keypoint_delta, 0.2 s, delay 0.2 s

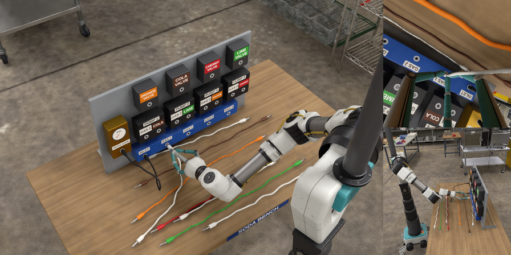R -86 1424 1208, -53 34 78, -83 0 -56, 6, tips 0 -13 198, 6 6 197, -5 5 197. Base. Camera 1492, -1 73 69, 100 1 0

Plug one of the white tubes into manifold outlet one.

R494500511503500502496500497t500503502i500497503m495501503 B500500500
